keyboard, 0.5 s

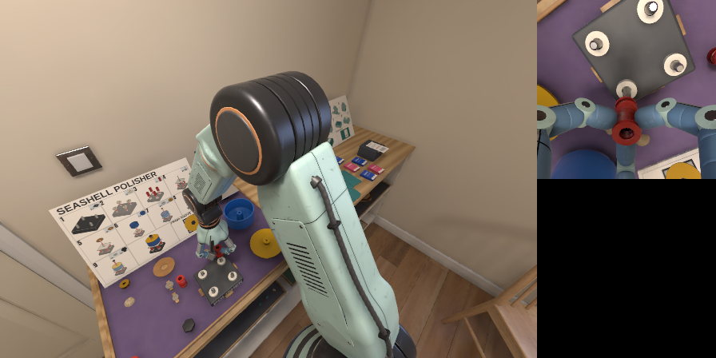R -168 609 363, 0 100 0, -95 0 32, 19, tips 0 -18 132, 15 8 133, -15 8 132. Base. Camera 1571, 0 64 77, 100 0 0

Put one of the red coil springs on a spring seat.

> a1 f26 w1 x15
